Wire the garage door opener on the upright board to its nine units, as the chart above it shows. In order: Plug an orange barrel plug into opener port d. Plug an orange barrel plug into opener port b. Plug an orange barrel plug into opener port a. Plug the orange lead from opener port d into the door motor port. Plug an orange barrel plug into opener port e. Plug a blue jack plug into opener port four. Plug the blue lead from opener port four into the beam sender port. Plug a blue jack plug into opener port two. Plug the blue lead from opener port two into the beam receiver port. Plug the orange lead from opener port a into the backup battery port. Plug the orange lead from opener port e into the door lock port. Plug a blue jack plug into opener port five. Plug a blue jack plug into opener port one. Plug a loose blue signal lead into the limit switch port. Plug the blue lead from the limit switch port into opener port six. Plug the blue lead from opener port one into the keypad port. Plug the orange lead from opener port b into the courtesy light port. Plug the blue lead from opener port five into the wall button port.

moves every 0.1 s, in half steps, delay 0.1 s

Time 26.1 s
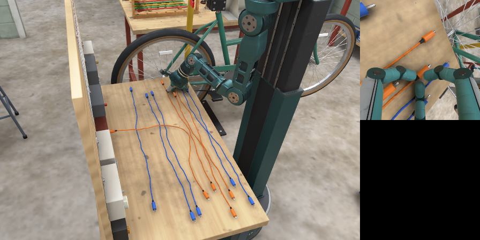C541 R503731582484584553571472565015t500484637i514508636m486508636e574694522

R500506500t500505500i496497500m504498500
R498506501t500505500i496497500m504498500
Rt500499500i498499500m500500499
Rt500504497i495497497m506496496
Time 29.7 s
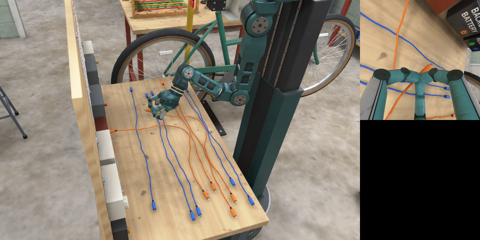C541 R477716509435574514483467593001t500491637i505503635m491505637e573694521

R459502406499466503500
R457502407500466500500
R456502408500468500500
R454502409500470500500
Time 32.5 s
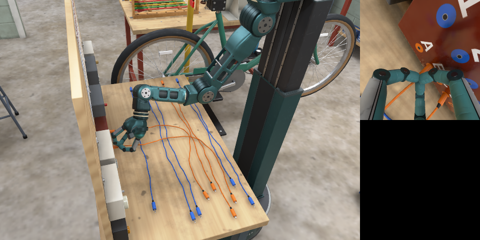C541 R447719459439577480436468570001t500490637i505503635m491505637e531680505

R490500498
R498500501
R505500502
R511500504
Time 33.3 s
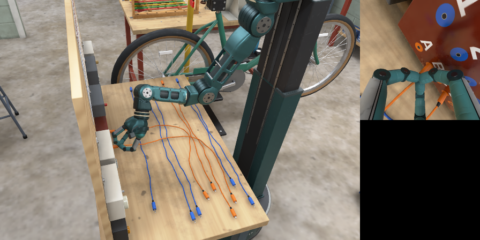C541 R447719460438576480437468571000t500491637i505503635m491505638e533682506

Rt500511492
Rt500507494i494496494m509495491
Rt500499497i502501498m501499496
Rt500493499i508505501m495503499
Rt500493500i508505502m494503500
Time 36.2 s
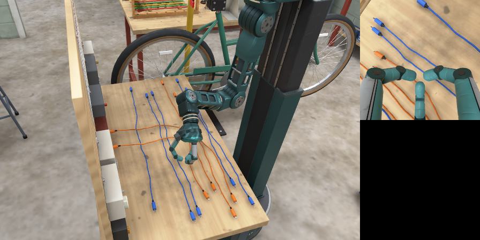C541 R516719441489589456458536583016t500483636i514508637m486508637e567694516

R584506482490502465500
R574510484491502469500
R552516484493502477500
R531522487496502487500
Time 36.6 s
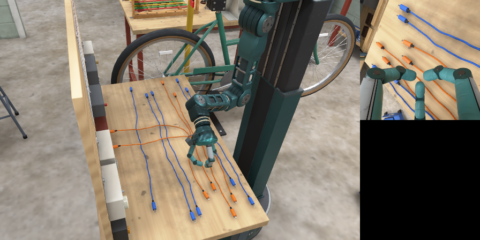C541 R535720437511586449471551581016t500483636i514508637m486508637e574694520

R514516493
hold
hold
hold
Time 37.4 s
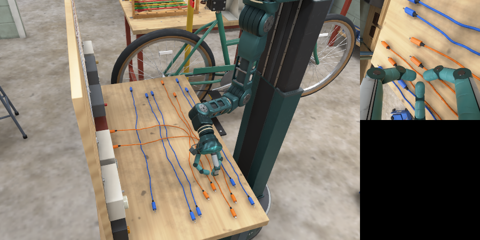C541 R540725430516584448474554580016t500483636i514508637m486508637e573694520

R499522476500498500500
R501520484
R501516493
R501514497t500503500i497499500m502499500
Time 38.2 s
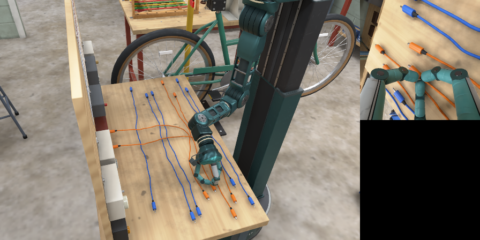C541 R540732425517584448474554580007t500488636i510506637m489506637e571694517

Rt500503498i495497496m505497496
R500506500t500503498i494496495m506496496
Ri493496495
Rt500503498i493496494m507496495
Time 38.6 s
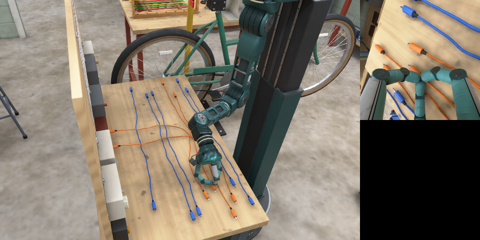C541 R540732425517584448474555579005t500491635i510506638m489506637e571694517

R501500502i492495494m508496495
R499494503
R498482505t500502499i491495493m508495494
R497472508t500502499i491495493m509495493
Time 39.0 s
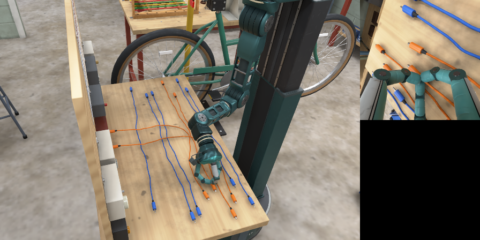C541 R540731425517584449474554580002t500493633i509505637m491505637e571694517

R497466512t500503499i490494492
R495464513m510494492
R496468511t500503498i489493491m511494491
R497474508t500504498i488493490m512493491
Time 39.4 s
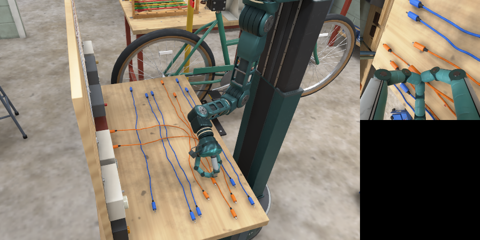C541 R539724428517584448474554580001t500494633i509505637m491505637e571694518

R498486505i487493490
Rt500505497i486492489m513493490
Ri486492488m514492489
Rt500506497i485492488
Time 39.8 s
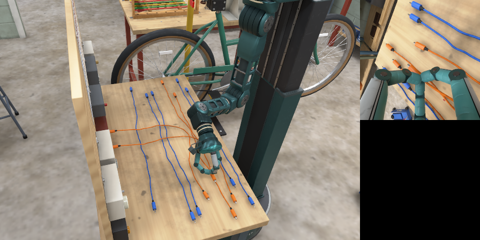C541 R539721429517584448474554580001t500494633i509505637m491505637e571694518

R498498501
R495494503494506501500t500506496m514492488
R489488505487512504500i485491487m515492488
R482488509481520507500
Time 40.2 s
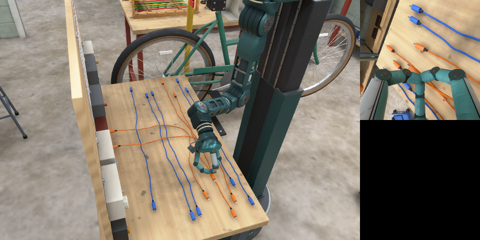C541 R538720429515582445476557579001t500494634i509505638m491505638e572694518

R475490512478526506500
R469492515480528505500
R463492516481530507500
R457494516484532508500
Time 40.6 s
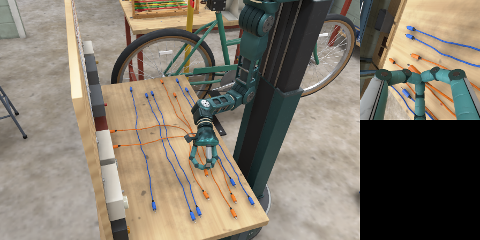C541 R531718431500573432488567573001t500494634i509505638m491505638e579694525

R454496515486532509500
R451496517486534509500
R450496520486534509500
R445498520491534509500
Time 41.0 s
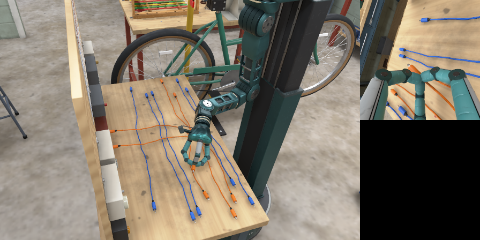C541 R520716435478565427501575566001t500494634i509505638m491505638e584693529

R442498519493534508500
R441498520494534510500
R438498519495536509500
R436500520497536508500
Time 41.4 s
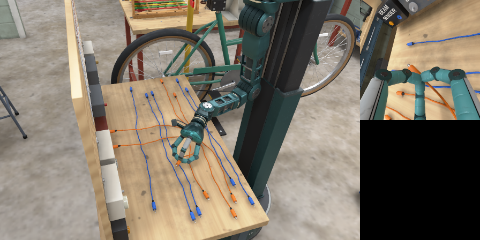C541 R506716439456559432513579560001t500494634i509505638m491505638e586693530

R432498520499536507500
R432500520503536505500
R434500519503534505500
R445500515504530503500
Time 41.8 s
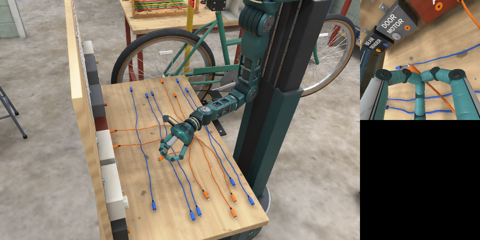C541 R491716444436556447524580555001t500494634i509505638m491505638e582694528

R454498511504524503500
R460498510504522500500
R454500511506524499500
R442502513509528496500
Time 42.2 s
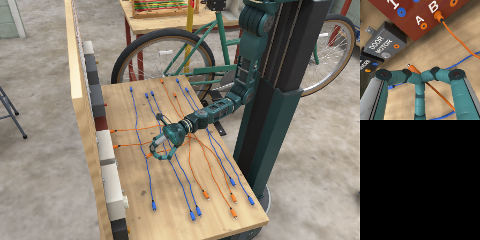C541 R480716447427556461534579551001t500494634i509505638m491505638e577694523

R435504513511532495500
R435504512512534492500
R437502508513532489500
R443502505514530489500
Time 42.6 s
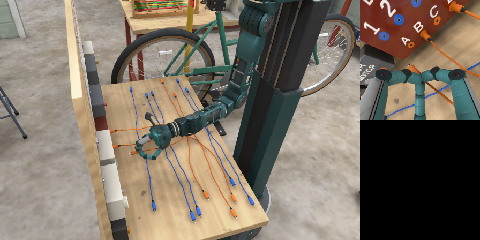C541 R466717450423562484549573547001t500494634i509505638m491505638e568694515

R453504503514526489500
R464504499511518490500
R477502498505510493500
hold
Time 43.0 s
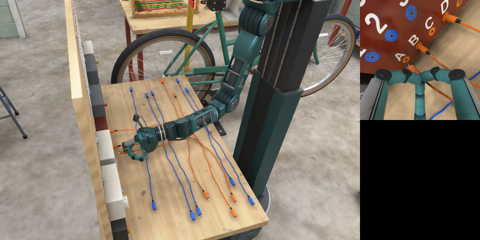C541 R456718451427569503562564545001t500494634i509505638m491505638e557691504

hold
hold
hold
R490500498502502495500
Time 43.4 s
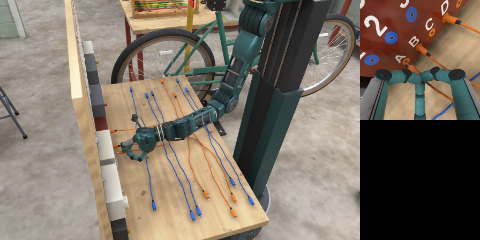C541 R456718451428569504563564544001t500494634i509505638m491505638e556690503

R482500495504504489500
R484502494
R490506494
R493508495
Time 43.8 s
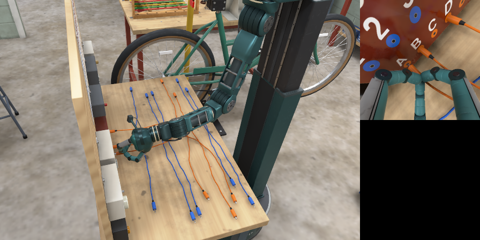C541 R453718450431573506567560544001t500494634i509505638m491505638e552688500

R494506496
R494504496
R491500495
R487498495
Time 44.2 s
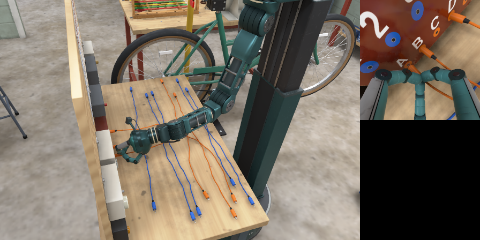C541 R452720449431572506567560544001t500494634i509505638m491505638e551688499

R482498495
R477498493
R473498491
R476498492
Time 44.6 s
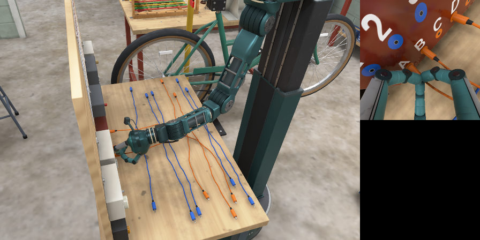C541 R450719449431572506567560544001t500495634i509505638m491505638e549687498

R484498494
R489500496
R497500499
R505500502
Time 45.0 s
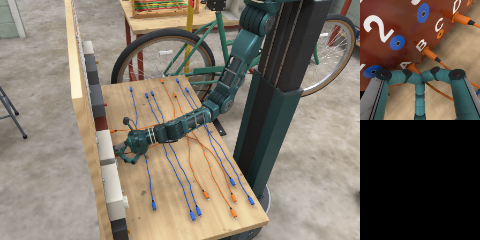C541 R450719448431572506567560544001t500495633i509505637m491505637e549687497

R509500505
R509500505
R508500503
hold
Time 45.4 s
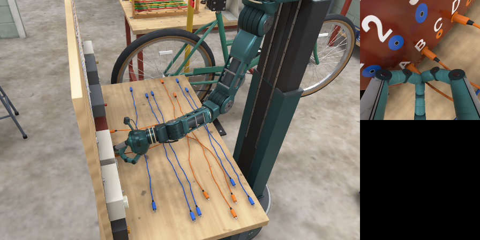C541 R450719449431572506567560544000t500494634i508505638m491505638e550687498

hold
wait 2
Rt500503498i489494491m510494491
Rt500495501i499499496m501499496
Rt500490502i505503498m495503498
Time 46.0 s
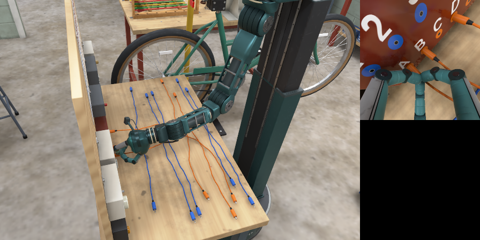C541 R450720449431572506567560544000t500494634i508505638m491505638e550687498

Ri506504499m494503499
Ri506504500
Ri503502501
Rt500499500i501500500
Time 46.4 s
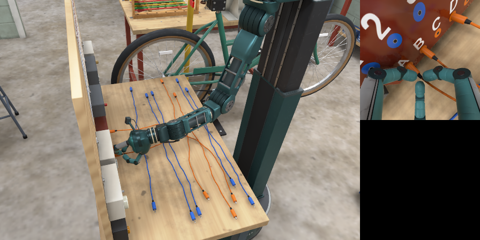C541 R451719449431572506567560544014t500485636i514508636m486508636e551687498

hold
hold
R502498499
R507494501
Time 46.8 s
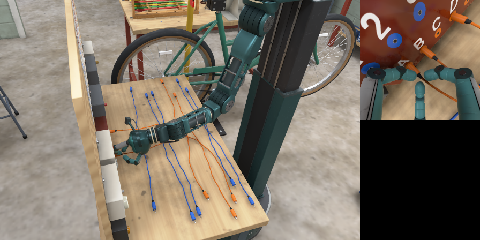C541 R451720449431572506567560544016t500484636i515508636m486508637e551687498

R517492503
R528490502498498501500
R538486500495494504500
R546486498490484511500
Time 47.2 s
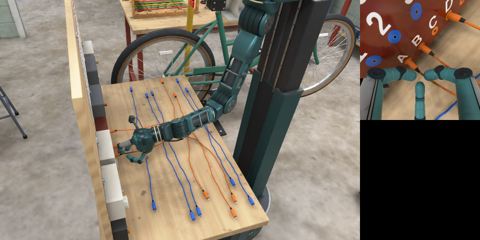C541 R456717449431572504566561544016t500484636i515508636m486508637e553689500

R554488496486476518500
R557492495485472519500
R556492491485470516500
R557494488488466512500
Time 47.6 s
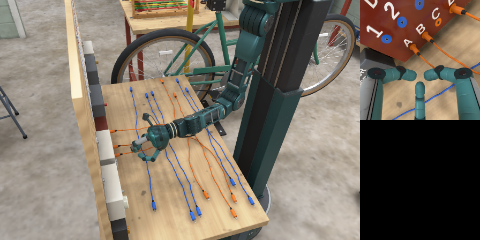C541 R467715447424563484550572548016t500484636i515508636m486508637e565693511

R558496487489466510500
R562498486490464507500
R561498484490464507500
R556496486493466503500
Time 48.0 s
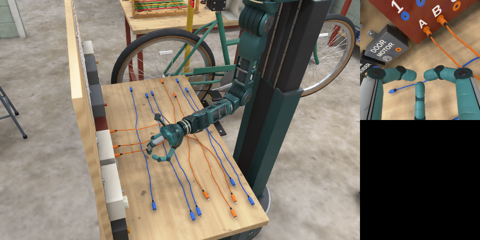C541 R481714444427555459531579553016t500484636i515508636m486508637e575694521

R551500486496470500500
R550502485497468499500
R553502481498464496500
R555502480500464496500
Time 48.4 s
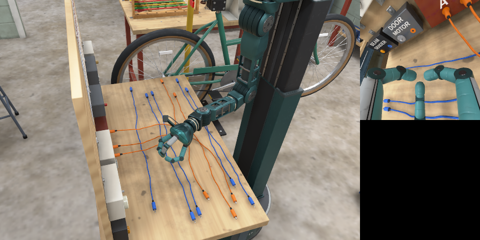C541 R493713440439553441517581556016t500484636i515508636m486508637e581694526

R555502480502464495500
R553504481502462495500
R551506482504462494500
R549506481508464494500
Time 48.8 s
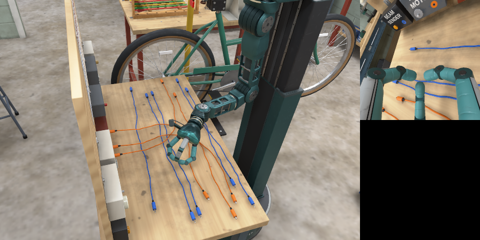C541 R506714436460556427504580560016t500484636i515508636m486508637e583694527

R544504481510464493500
R540506481512464492500
R538508482514466493500
R536508483516466492500
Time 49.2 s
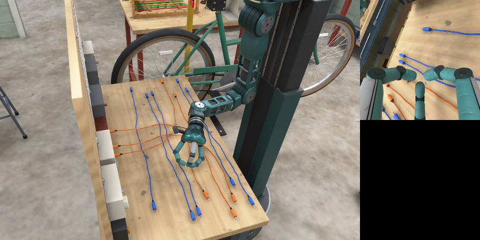C541 R516716432483564425490575566016t500484636i515508636m485508637e580694524

R533510482517466494500
R530510483517468494500
R527510482519470493500
R523512484521470492500
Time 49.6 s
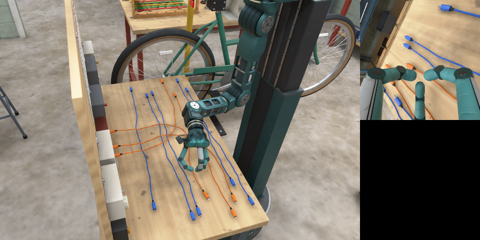C541 R524718428504573432477567571016t500484636i515508636m485508637e572694519

R521514483522470491500
R515514486522476491500
R512516488518482491500
R507514492511488495500
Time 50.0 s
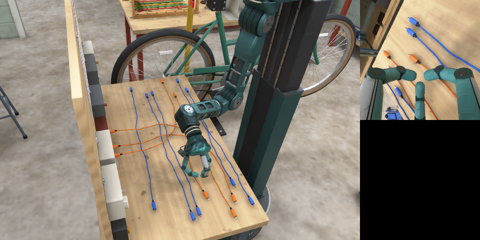C541 R529722425520583447466556575016t500484636i515508636m485508637e563693511

R503506496
hold
hold
R505510478
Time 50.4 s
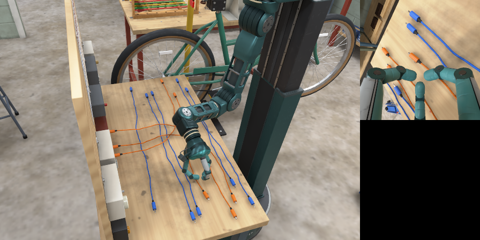C541 R530723425524584451464554576016t500484636i515508636m485508637e560692509

R509522458
R509528458500498500500
R508530470
R505526482
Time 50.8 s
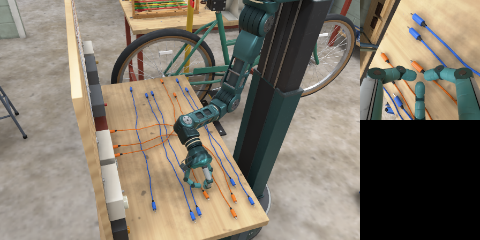C541 R532728417524584451463554575016t500484636i515508636m485508637e558691505

R501520493t500503500i498499500m503499500
R499512498t500505500i496498500m504497500
R500506500i496498500
R500504500t500504500i496498500m505497500
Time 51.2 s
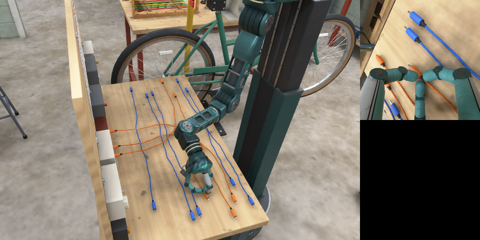C541 R532732416524584451463555575010t500487636i512507636m488507637e558691504

Rt500499500i496498500m505497500
R501506502i496498500m500500499
Rt500501499i497499498m503498497
Rt500504499i496498496m505497496
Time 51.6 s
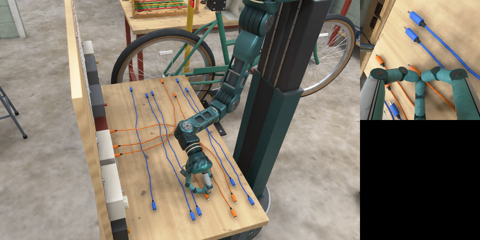C541 R532732416524584451463555575007t500487636i510506637m490506637e558691504

hold
R501498502t500503499
R501492502t500502500
R497482504i495497495m506497495
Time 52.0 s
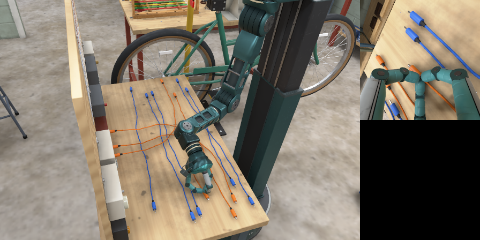C541 R532732416524584451463555575005t500490635i510506637m490506637e558691504

R497474508i494497495m506496495
R494466512t500503498i493496495m507496494
R494462514t500504498m508495494
R494468512i492495494
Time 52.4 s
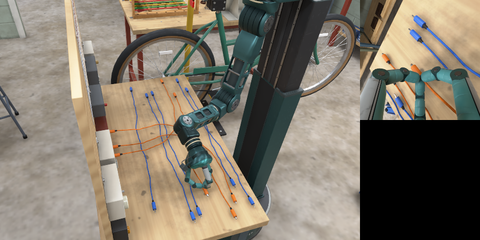C541 R531726418524584451463555575004t500491635i510506636m491505637e558691505

R495476509t500503499i491495494m509495494
Rt500503499i490494493m510494493
R498496501
hold
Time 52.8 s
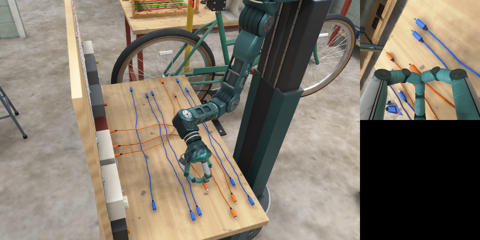C541 R530721419524584451463554575001t500494634i509505637m491505637e558691505

Rt500503498m511494492
R500498500
R498494501494506501500
R492488502487514502500
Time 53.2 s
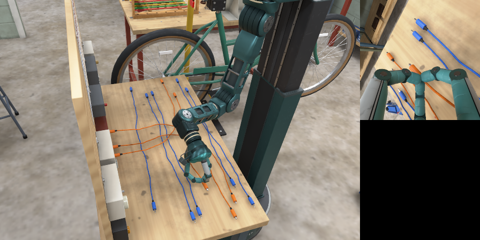C541 R530721419524584450463555575001t500494634i509505637m491505637e558691505

R487488504481522502500
R483490506479528503500
R478492506481532502500t500504498i489494492m511493491
R474492506480532501500t500503498m511494492
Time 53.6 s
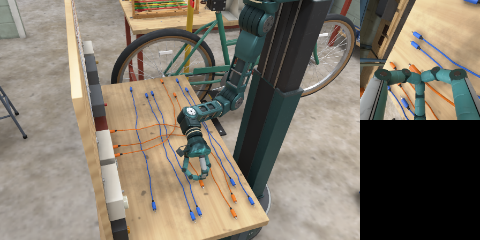C541 R526718420512576436476564573001t500494634i509505637m491505637e563693511

R470492506482532500500t500504498m512493491
R465494506483534502500t500503498m511494492
R462496505485534501500
R461496506485534501500t500504497i488493490m512493490
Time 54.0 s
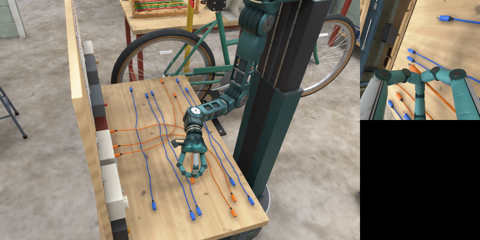C541 R519717420495567426494574567001t500494634i509505637m491505637e570694517

R458496505487534500500t500504498i489494492m511494491
R455496504488536499500
R452496506489536501500
R450496506491536500500
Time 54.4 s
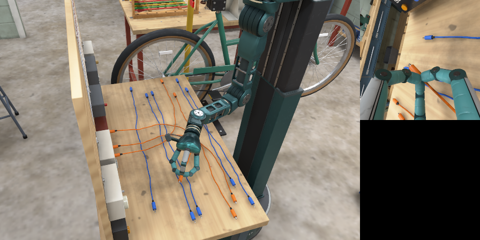C541 R508715421475560424511580559001t500494634i509505637m491505638e573694520

R449496505493536499500
R448496503495538498500i488493491m512493491
R446498504496538497500i489494491
R444498503496536497500t500505497i488493490m513493490
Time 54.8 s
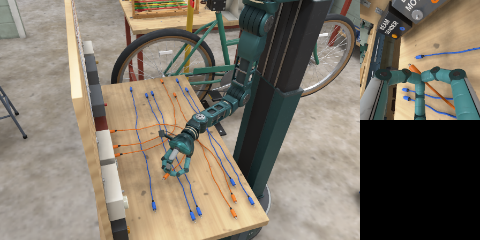C541 R496715422456557431527582550001t500494634i509505638m491505638e573694519

R443498501498536496500t500504497i489494491m512493491
R445500502502538495500t500505497i488493490m513493490
R445500502503538492500t500506496i486492489m514492488
R447502501504536489500t500507495i485491487m515491487
